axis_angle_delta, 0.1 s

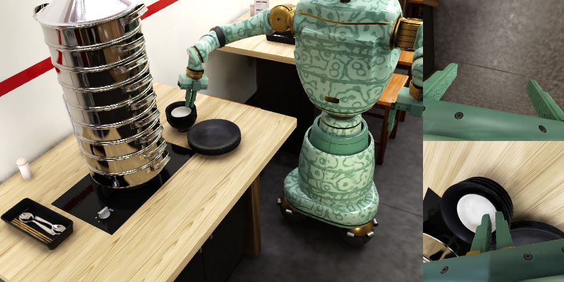R 476 -479 107, 24 -15 -96, -77 57 -28, 8. L 543 356 269, 0 0 -100, 0 100 0, 110. Camera 1631 458 993, -65 -48 -59, -54 84 -8

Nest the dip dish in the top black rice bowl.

right position: -0.5 0.4 2.0; rotation: -0.59 -0.47 0.66 0.1; gripper: 0.9
left position: 0.0 0.0 0.0
